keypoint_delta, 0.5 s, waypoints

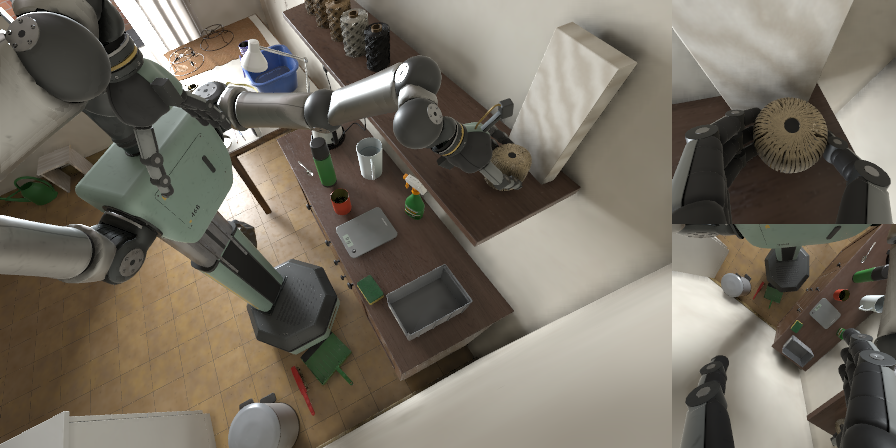R -296 330 352, 0 100 0, 33 0 94, 126, tips 0 -75 145, 23 74 147, 0 74 147, -23 74 147. L 248 512 402, 76 64 9, 12 0 -99, 68, tips 0 48 145, 23 -33 146, 0 -37 147, -23 -34 146. Camera 1983, -14 85 50, 99 17 0

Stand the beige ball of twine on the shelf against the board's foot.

R500500500499500500500500500 L500503500497501515501501485t500489500i500504500m500508499r500505500
